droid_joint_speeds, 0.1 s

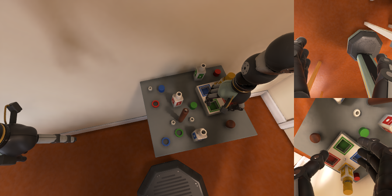R joints 123 48 -121 124 -73 14 119, 443 -237 171, 1 0 -100, 72 69 1, 55, tips 0 -37 145, 23 35 147, 0 36 147, -23 36 147. L joints -10 132 15 123 -65 34 -130, 411 380 277, 0 0 -100, 0 -100 0, 126, tips 0 76 145, 23 -74 147, 0 -74 147, -23 -74 147. Torso joints 693. Base. Camera 295 65 707, 41 -4 -91, -22 -97 -6

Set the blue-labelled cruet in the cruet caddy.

[-0.01, -0.27, 0.12, 0.51, 0.18, -0.12, -0.72, 0.56, 0.000, 0.000, 0.000, 0.000, 0.000, 0.000, 0.000, 0.000, 0.000, 0.000, 0.000, 0.000, 0.00, -0.01, 0.00, 0.00, 0.00, -0.01, 0.00, 0.00, 0.000, 0.000, 0.000, 0.000, 0.000, 0.000, 0.000, 0.000, 0.000, 0.000, 0.000, 0.000, 0.004, 0.000, 0.000, 0.00]
